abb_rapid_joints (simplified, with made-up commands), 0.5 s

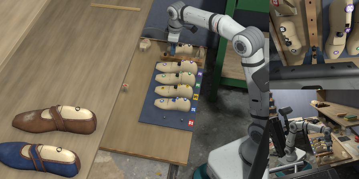R joints -15 21 82 0 77 -35, 588 140 69, 0 0 -100, -76 64 0, 11. Torso joints 38. Base. Camera -676 995 1293, 64 -33 -70, -46 -89 0
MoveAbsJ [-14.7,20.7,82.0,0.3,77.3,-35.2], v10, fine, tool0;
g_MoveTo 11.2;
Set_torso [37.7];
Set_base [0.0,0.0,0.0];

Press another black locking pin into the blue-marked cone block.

MoveAbsJ [-20.3,13.4,81.8,0.3,84.9,-29.6], v200, fine, tool0;
g_MoveTo 0.0;
